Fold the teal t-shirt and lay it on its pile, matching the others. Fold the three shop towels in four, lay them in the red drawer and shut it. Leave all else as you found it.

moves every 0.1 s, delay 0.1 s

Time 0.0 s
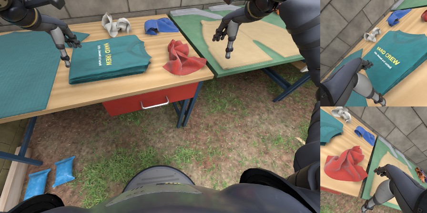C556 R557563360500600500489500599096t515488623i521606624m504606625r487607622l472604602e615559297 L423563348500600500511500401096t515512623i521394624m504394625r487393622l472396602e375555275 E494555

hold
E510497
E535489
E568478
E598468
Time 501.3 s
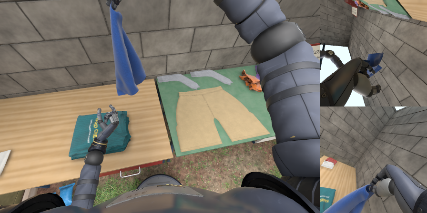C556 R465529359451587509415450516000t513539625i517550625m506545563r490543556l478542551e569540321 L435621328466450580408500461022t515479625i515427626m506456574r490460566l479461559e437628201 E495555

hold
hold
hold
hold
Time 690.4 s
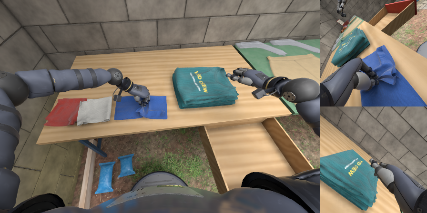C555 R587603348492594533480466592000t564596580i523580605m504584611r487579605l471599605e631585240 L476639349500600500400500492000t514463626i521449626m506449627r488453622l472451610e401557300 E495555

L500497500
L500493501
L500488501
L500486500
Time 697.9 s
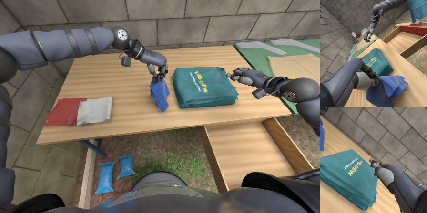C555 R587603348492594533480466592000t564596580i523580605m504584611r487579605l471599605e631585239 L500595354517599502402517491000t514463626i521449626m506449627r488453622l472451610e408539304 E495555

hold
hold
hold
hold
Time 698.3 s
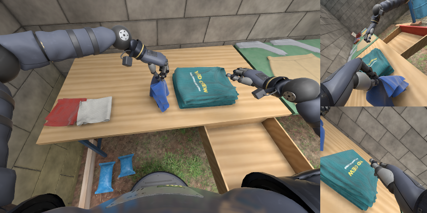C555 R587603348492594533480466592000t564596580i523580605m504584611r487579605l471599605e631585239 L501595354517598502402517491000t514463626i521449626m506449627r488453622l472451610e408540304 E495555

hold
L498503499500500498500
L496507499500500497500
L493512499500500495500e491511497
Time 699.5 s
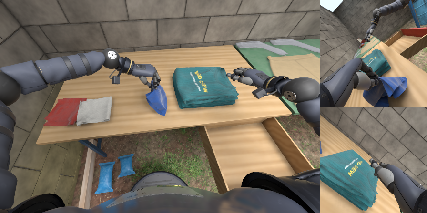C555 R587603348492594533480466592000t564596580i523580605m504584611r487579605l471599605e631585239 L492609352533594503406534491000t514463626i521449626m506449627r488453622l472451610e398555299 E495555

L487513498500500497500
L486513498500500497500
L486513498500500498500
L486512498500500498500
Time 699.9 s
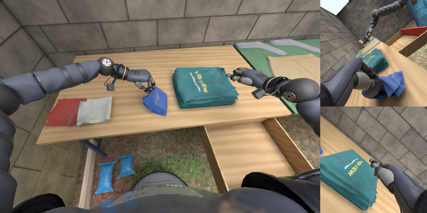C555 R587603348492594533480466592000t564596580i523580605m504584611r487579605l471599605e631585239 L486615352537593504408538491000t514463626i521449626m506449627r488453622l472451610e394562295 E495555

L486511498500500497500
L486512498500500497500
L486512498500500498500
L486512498500500498500
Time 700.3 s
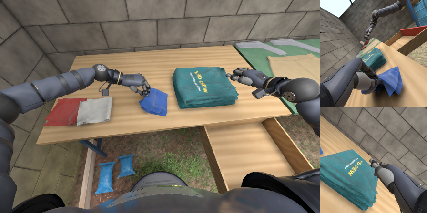C555 R587603348492594533480466592000t564596580i523580605m504584611r487579605l471599605e631585239 L480620351541591504409541491000t514463626i521449626m506449627r488453622l472451610e391567291 E495555

L486512499500500498500
L486512498500500498500
L487512498
L486512498500500499500
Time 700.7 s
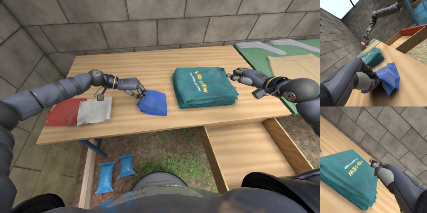C555 R587603348492594533480466592000t564596580i523580605m504584611r487579605l471599605e631585239 L474625350544590504410544491000t514463626i521449626m506449627r488453622l472451610e388572288 E495555

L486512498500500498500
L486512498e497514491
L486511498500500499500e498516490
L485510498500500499500
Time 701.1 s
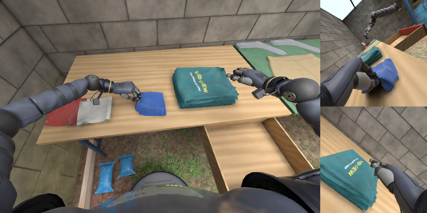C555 R587603348492594533480466592000t564596580i523580605m504584611r487579605l471599605e631585239 L468630349545589504411546491000t514463626i521449626m506449627r488453622l472451610e387577284 E495555

L485509498500500499500
L485508498500500499500
L484507498
L485505498
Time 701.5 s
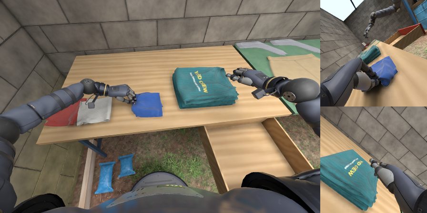C555 R587603348492594533480466592000t564596580i523580605m504584611r487579605l471599605e631585239 L462634349547588504412547491000t514463626i521449626m506449627r488453622l472451610e385581280 E495555

L487504498
L490503499
L493502499
hold
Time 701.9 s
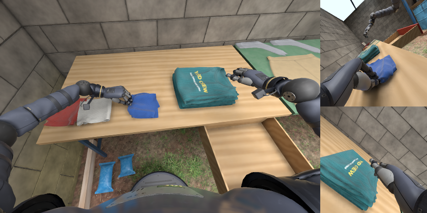C555 R587603348492594533480466592000t564596580i523580605m504584611r487579605l471599605e631585239 L457636348547588504412547491000t514463626i521449626m506449627r488453622l472451610e384582278 E495555

hold
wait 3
Rt507491505i500503506m500501501r500499500
Rt511463524i500511516m501506506r500491497l500492503
Rt495432539i500521517m501513511r501475487l502466504
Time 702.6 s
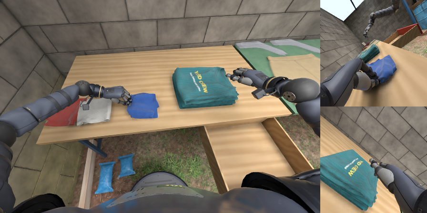C555 R587603348492594533480466592000t566594581i523581607m504584611r487579605l471599605e631585239 L456636348547588504412547491000t514463626i521449626m506449627r488453622l472451610e384582278 E495555

Rt457413537i500519511m501518511r502467472l506444485
Rt443429520i500512503m501512507r503474469l508451457
Rt459458504m501508503l513479456
Rt483481497r501497490l505500472
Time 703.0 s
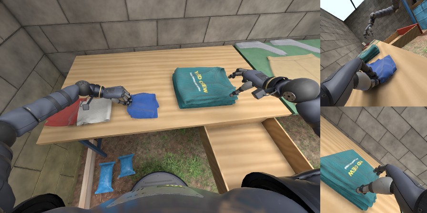C555 R587603348492594533480466592083t537506626i523605624m506603624r489545579l475539589e631585239 L456636348547588504412547491000t514463626i521449626m506449627r488453622l472451610e384582278 E495555

Rt492493498r500499497l500501492
Rr500499496l500501496
Rr500500498l500500498 L500500500500500501500t505464483i498518492m499511494r500499500l500499500
Rr500500498 L500499500500500503500t503479491i499507497m499502497r499493500l499494500
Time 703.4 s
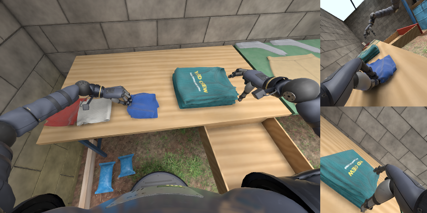C555 R587603348492594533480466592096t516488623i523606624m506606625r490541569l479538562e631585239 L456636348547588504412547491000t514463626i521449626m506449627r488453622l472451610e384582278 E495555

Rr500499499l500500499 L499499500500500505500t501502498i500489501m499486501r499482500l498484501
L499500500500500506500t501513499i499487499m501484499r500481500l500480500
L500499500500500507500t501516500i500482499m500485499r501488500
L500499500499500507500t500512500i500488499r501492500e499488505
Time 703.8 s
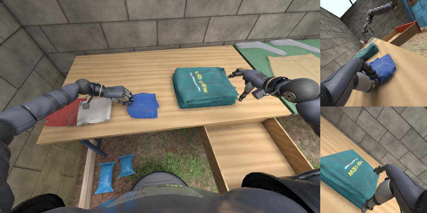C555 R587603348492594533480466592096t515488623i523606624m506606625r490540566l478539560e631585239 L456636348541591504409541491009t515464624i521442626m504438627r487438622l471437610e383580279 E495555

L500499500499500506500t500504500i500494500r500496500l501496499
L501499500499500506500
L501500500499500507500i500501500l500499500
L500499500500500506500
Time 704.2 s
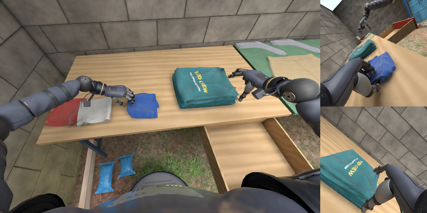C555 R587603348492594533480466592096t515488623i523606624m506606625r490540566l478539559e631585239 L456636348532595503406532491031t515476624i521430625m504430625r488431622l473428609e383575281 E495555

L500499500500500505500
hold
hold
Lm500501500
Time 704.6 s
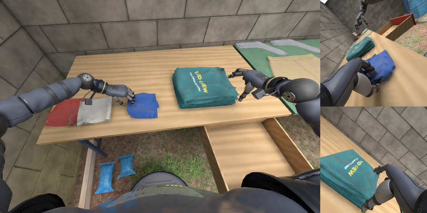C555 R587603348492594533480466592096t515488623i523606624m506606625r490540566l478539559e631585239 L455636348524597503404525491030t515476624i521431625m504430625r487430622l472428609e383573282 E495555

hold
R495500499500499500500t500506501i500489501m500492500 L499498499
R483500497498498499500t500512501i500484501m500487500 L498493497500499499500
R473499496497497499500t500512501i500486501m500487501 L497489497500498498500
R469499495497496499500t500512500i500488500m500487500 L496488497500498498500
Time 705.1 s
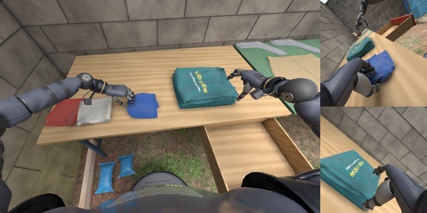C555 R584603347492595532478467592088t515494624i523595625m506598625r490540566l478539559e631584241 L455634347525597503404525490030t515476624i521431625m504431625r487430622l472428609e382572281 E495555

R469500495497495499500t500512500i500488500m500488500 L497488496500498498500
R470499495497496499500t500512500i500496500m500489500 L497488496501498497500
R470499495497496499500t499505500i500496500m500495500 L497488497501497497500
R469499495497496499500t500504500m500497500 L496488497500497498500e493493494
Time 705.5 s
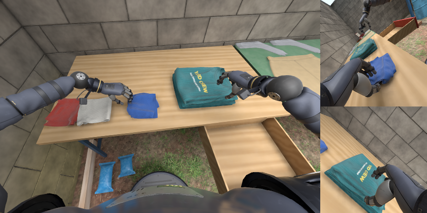C555 R571603345492596527472472592058t515510624i523581625m506583625r490540566l478539559e632580249 L454629346528596504405529487030t515476624i521431625m504431625r487430622l472428609e379571278 E495555

R473499496497496500500t500501500i500498500 L497490497
R486500498t501510499i500495500m500494499r500500498l501501499 L499495498500499499500
Rt500501500i500499500m500499500r500500499l501500500 L500498499
Rt499500500r500500501
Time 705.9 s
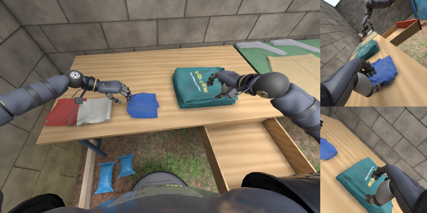C555 R560603343492597523467476591050t515514624i523579625m506579625r490540566l479539559e630583257 L453625345530595505406531484030t515476624i521431625m504431625r487430622l472428609e377568275 E495555

Rt499497500r500500501l500500501 L500500500
R497500499 L500500500t500495500i500504500m500505500r500505500l500505500
R490500498499499499500 L500499498500500499500
R481501497498497499500 L500498495500498498500t500495500i500504500r500505500l500505500
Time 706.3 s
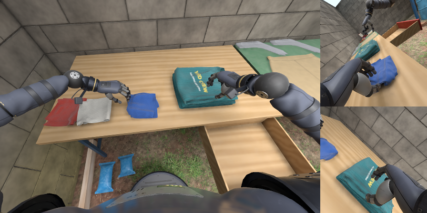C555 R560603343491597523467476591050t515515624i523579625m506579625r490540566l479539560e630583257 L453625345531595505406531484028t515475624i521432625m504432625r487432622l472429609e377568275 E495555

R471502495497496499500 L500497493501497497500t500497499i500501500m500501500r500502500
R465504494496495498500 L500497491501497497500t500491497i500504499m500502499
R463505494496495498500 L502498491501497497500t500499500i501500500m500501500
R464506494496495498500 L502498492500497497500t500495499i500503499m500502499
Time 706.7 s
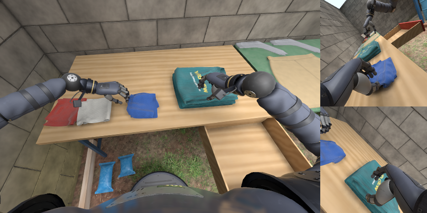C555 R548604340493598518462481590050t515514624i523579625m506579625r490540566l479539560e623591267 L453623342534594508408535481017t515468623i521436625m504436625r487436622l472434609e374569272 E495555

R465507493496495498500 L503498492500497496500t501490497i500505499m500503499
R465508493496495499500 L503499492501496496500t500503501i500499501m500500501
R465509494496495499500 L504500491501496497500i500498501
R466510494496495498500 L504500491501497497500m500498501
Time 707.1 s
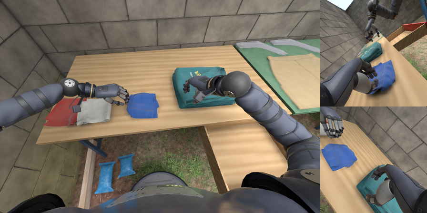C555 R532607337494599511454487588050t515514624i523579625m506579625r490540566l479539560e611598278 L454623338538592510411540477007t516461622i521439624m504439625r487436622l472434609e372569267 E495555

R467510495497495498500 L504500492501497496500
R467510495496495498500 L505501493501497496500
R467512494495496497500 L507501493501497496500
R467513495495497497500 L509503492501497496500
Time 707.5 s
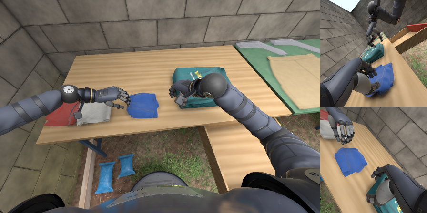C555 R518612335497600505447494585050t515514624i523579625m506579625r490540566l479539560e599604287 L457623335542590514415545473017t515469624i521437625m504437626r487436622l472434609e370571263 E495555

R467515495495497497500 L510505492502498495500
R467516495495497496500 L512506493502498495500
R468518495495497496500 L514507493502497495500
R470518496495497497500 L515507493501497496500
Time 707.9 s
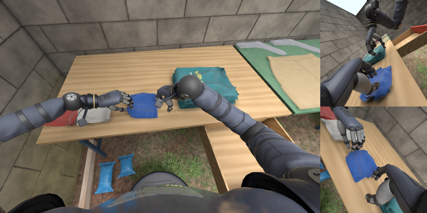C555 R503618332502600497443504582050t515514624i523579625m506579625r490540566l479539560e584607293 L461624332548586517419551471017t515469624i521437625m504437626r487436622l472434609e370574260 E495555

R474518496495497498500 L514507494501498496500
R478515496496497498500 L512506495502498497500
R484511497498498498500 L509505496501498498500
R490507499499499499500 L506503498
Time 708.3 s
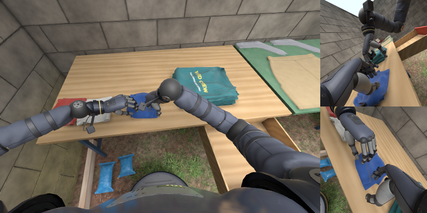C555 R491626330507599490440512579050t515514624i523579625m506579625r490540566l479539560e573609296 L467627330552583521423556469017t515469624i521437625m504437626r487436622l472434609e371579259 E495555

L503502499500500499500
hold
hold
hold
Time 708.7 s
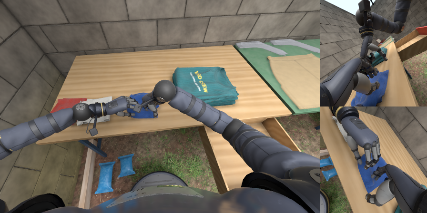C555 R489628330508599489439514578050t515514624i523579625m506579625r490540566l479539560e571609296 L469628329553582522424557469017t515469624i521437625m504437626r487436622l472434609e372581259 E495555

R500502500 L501502501
R500504501500501500500 L503504502
R500507501 L504506502500500501500
R500508500500501500500 L504508503499500502500
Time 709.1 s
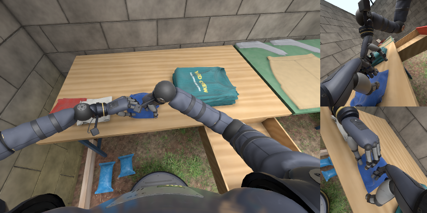C555 R489629330508599489440514579050t515514624i523579625m506579625r490540566l479539560e571610296 L470630330553582522424557469017t515469624i521437625m504437626r487436622l472434609e373582259 E495555

R500509500500502500500 L504509503499500502500
R500510501500502500500 L504509502
R500510501 L502509501500500501500
R500510500500501500500 L501509501
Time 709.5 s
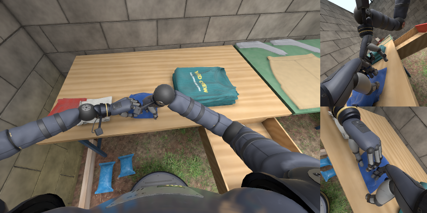C555 R489633330508599489442514580050t515514624i523579625m506579625r490540566l479539560e571611294 L471634331551583521423555468017t515469624i521437625m504437626r487436622l472434609e374583262 E495555

R500509499 L501508500
R500508500 L501506500
R500506500 L500504500
R500504500 L500503500
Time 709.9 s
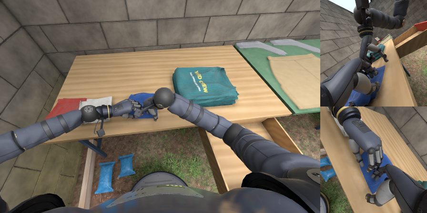C555 R489637330508599489442514581050t515514624i523579625m506579625r490540566l479539560e571612293 L472637331551584521423555468017t515469624i521437625m504437626r487436622l472434609e375585262 E495555

R500502500
hold
Ri501501500
hold
Rm500501500
R501500500
R503500500
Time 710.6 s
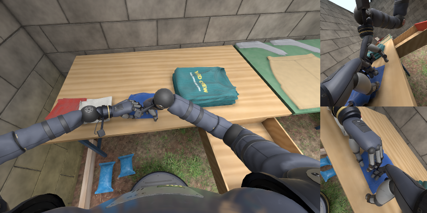C555 R489638330508599489442514581050t515514624i524579625m506579625r490540566l479539560e572613292 L472637331551584521423555468017t515469624i521437625m504437626r487436622l472434609e376586262 E495555

R504501501
R505501501 Lt499501500
R505500501i499500500
R505500501
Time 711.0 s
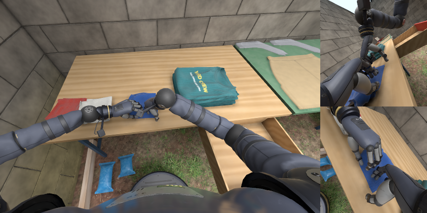C555 R491638330508599489442514581051t515514624i524580625m506580625r490540566l479539560e573613292 L472637331551584521423555468017t515469624i521437625m504437626r487436622l472434609e376586262 E495555

R506501501
R506501501
R505500501 Lt500502501
R504500500
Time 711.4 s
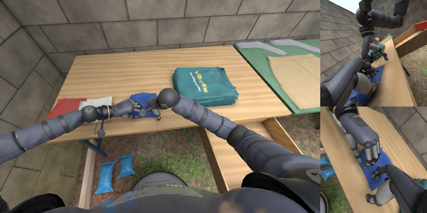C555 R493638331508599489442514581051t515514624i524580625m506580625r490540566l479539560e575612291 L472637331551584521423555468017t515469624i521437625m504437626r487436622l472434609e376586262 E495555

R503501500
hold
R501500501m500499500
Ri500499500
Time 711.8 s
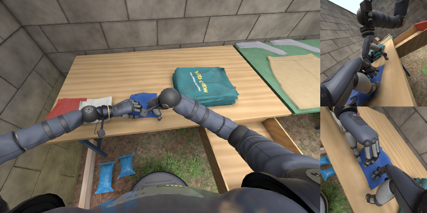C555 R494638331508599489442514581051t515514624i524580625m506580625r490540566l479539560e576612291 L472637331551584521423555468017t515469625i521437625m504437626r487436622l472434609e376586262 E495555

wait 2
R501500500 Lt501502500
R502500500
R503501500 Lt501503500
R503501500
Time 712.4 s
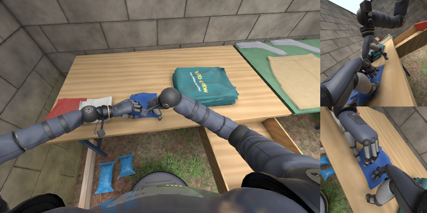C555 R494638331508599489442514581050t515514624i524579625m506579625r490540566l479539560e577612291 L472637331551584521423555468017t515469624i521437625m504437626r487436622l472434609e376586262 E495555

R503500500
R503500500
R503501500 Lt500502501
hold
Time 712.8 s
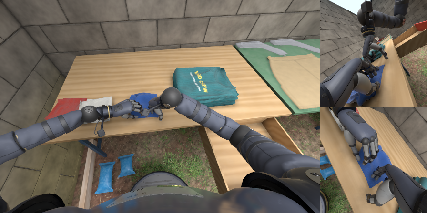C555 R496638331508599489442514581050t515514624i524579625m506579625r490540566l479539560e578612291 L472637331551584521423555468018t516470624i521437625m504437626r487436622l472434609e376586262 E495555

R501500500 Lt499502501
hold
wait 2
R501500496 L501501496
R501500491501500500500 L501500491t500503500
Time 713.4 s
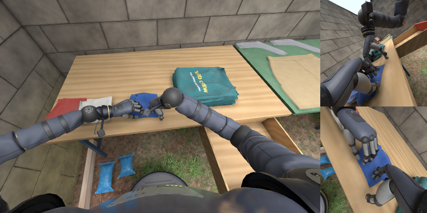C555 R496638331508599489442514581050t515514624i524579625m506579625r490540566l479539560e578612291 L472637331551584521423555468017t515469625i521437625m504437626r487436622l472434609e376586262 E495555

R502501485501500501500 L502500485t500503500
R503500482501501501500 L503500482
R503500482501501501500 L504500482
R502501484502501501500 L503500484
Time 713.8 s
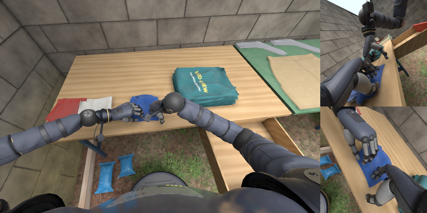C555 R497638326507599490443512581050t515514624i524579625m506579625r490540566l479539560e580614288 L472637325551584521423555468018t514470624i521437625m504437626r487436622l472434609e374585259 E495555

R502502485505501503500 L502500485t501502500
R503503485509501506500 L502500486
R503504485511501508500e522504476 L502500486
R503505486512501509500 L502500487
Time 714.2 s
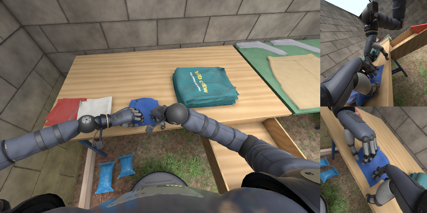C555 R498639319501600498444502583050t515514624i524579625m506579625r490540566l479539560e585616281 L474637318551584521423555468018t515470624i521437625m504437626r487436622l472434609e372584255 E495555

R503505488513501509500 L501500492499500501500t501501501
R502505489513501508500 L500499497
R501505491513501508500 L500497500499501502500
R501505492513501509500 L500495500499502502500
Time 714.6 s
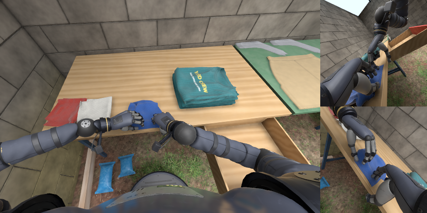C555 R498641314488598517446479582050t515514624i524579625m506579625r490540566l479539560e594618268 L474637315550584520422554468019t515471625i521437625m504437626r487436622l472434609e371583254 E495555

R501506493514500509500 L499491501500502502500t500499500
R501506493514500509500 L498490501499502503500
R502505494513501509500 L498489501499502503500e497480511
R502505495513501508500 L498489502499502503500
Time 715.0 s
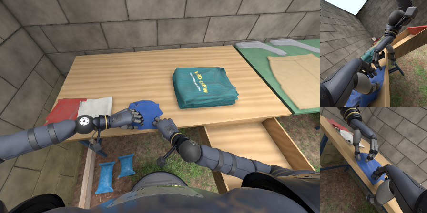C555 R498643312476590537451456575050t515514624i524579625m506579625r490540566l479539560e600619254 L473634315547586518419550469019t516471625i521437625m504437626r487436622l472434609e370577258 E495555

R501505495514501508500e502502467 L499489503498502504500
R501505494514501509500 L499490503498503505500
R501505494514501509500 L500490506498504507500
R500506494513501508500 L500490510497504509500
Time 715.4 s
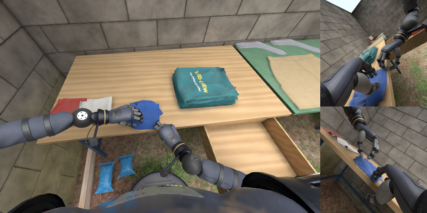C555 R498644310465577554459436565050t515514624i524579625m506579625r490540566l479539560e601620239 L472630316542589514415545471018t516470625i521437625m504437626r487436622l472434609e370569263 E495555

R500506495513501507500 L500490515497504510500
R500505496513501508500 L500490518497504510500
R500504496512500508500 L500491518498504510500
R499503496511500506500 L500492516498504508500
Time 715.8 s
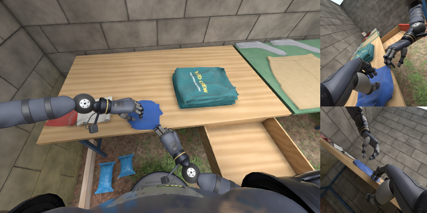C555 R498647308458560568469420551050t515514624i524579625m506579625r490540566l479539560e598621230 L472626321530595508408531475018t516470625i521437625m504437626r487436622l472434609e374557274 E495555

R499502497508500505500 L500494512498503506500e509487514
R499501498505500504500 L500495509499502504500
R500500499503500502500
hold
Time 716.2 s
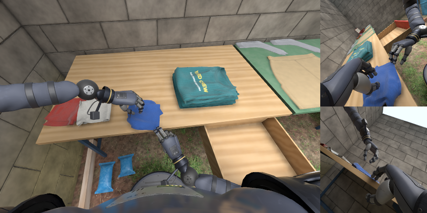C555 R498646307454548575475412541050t515514624i524579625m506579625r490540566l479539560e598621234 L471622327521598504405521479018t516470625i521437625m504437626r487436622l472434609e378551280 E495555

R500500500 L500500500
L500500500
hold
R499499502500501500500
R498497503500502500500
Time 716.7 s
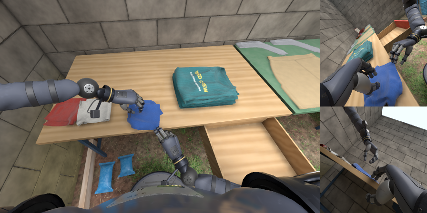C555 R498647307453547575476412540050t515514624i524579625m506579625r490540566l479539560e598621234 L472622327521598505405521479018t516470625i521437625m504437626r487436622l472434609e378551280 E495555

R497496504500502500500
R496497506500503500500
R496498508500504500500
R496500509500504500500
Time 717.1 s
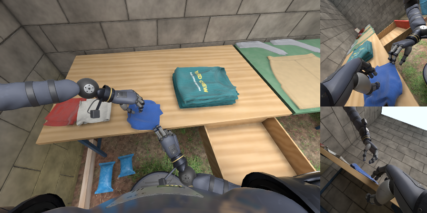C555 R497645309456547577477412541050t515514624i524579625m506579625r490540566l479539560e595623233 L472622327521598505405521479018t516470625i521437625m504437626r487436622l472434609e378551280 E495555

R495500508500503500500
R496500508500503500500
R498501506500503500500
R499503503
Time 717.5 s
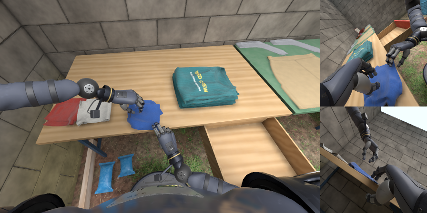C555 R495645313460547579479412542050t515514624i524579625m506579625r490540566l479539560e591625233 L472622327521598505405521479018t516470625i521437625m504437626r487436622l472434609e378551280 E495555

R499504501500501500500
R500503500
hold
R500501500
